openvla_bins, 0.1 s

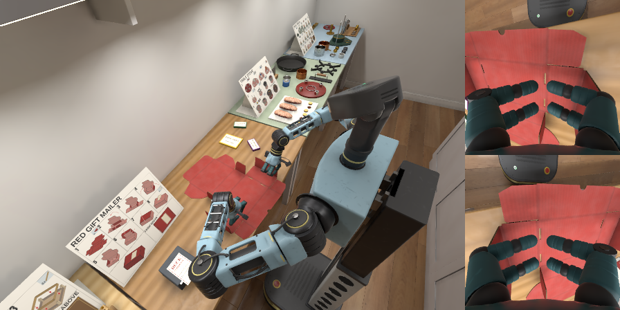R 195 104 1221, -16 84 52, -61 33 -72, 11, tips 19 -14 110, 19 13 109, -19 13 109, -19 -13 109. L 21 271 1080, 26 44 86, -56 79 -23, 10, tips 19 13 109, 19 -13 109, -19 -13 109, -19 15 110. Base. Camera 1059, -7 -68 -73

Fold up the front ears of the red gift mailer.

142 130 132 131 129 127 22 128 128 128 128 128 128 128 128 128 128 128 128 130 141 122 125 127 129 22 128 128 128 128 128 128 128 128 128 128 128 128 128 128 128
